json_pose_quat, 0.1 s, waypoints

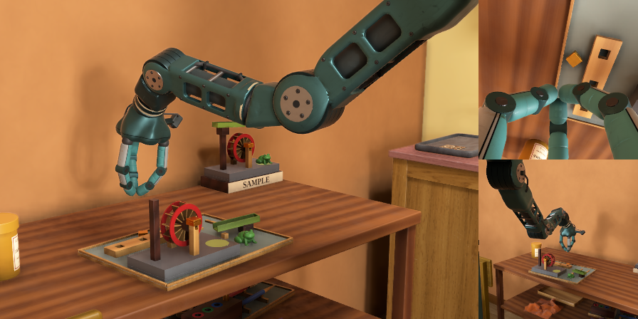R 614 309 105, 13 13 -98, -99 1 -13, 3, tips 0 -10 152, 8 5 152, -9 5 153. Camera -563 690 412, 87 -44 -21, -45 -89 0
{"arm": {"position": [0.614, 0.309, 0.105], "rotation": [0.093, -0.704, 0.704, 0.003], "gripper": 0.003, "thumb": [0.000, -0.010, 0.152], "index": [0.008, 0.005, 0.152], "middle": [-0.009, 0.005, 0.153]}}

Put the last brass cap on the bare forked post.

{"arm": {"position": [0.614, 0.309, 0.060], "rotation": [0.095, -0.701, 0.707, 0.001], "gripper": 0.004, "thumb": [0.000, -0.010, 0.153], "index": [0.009, 0.005, 0.152]}}
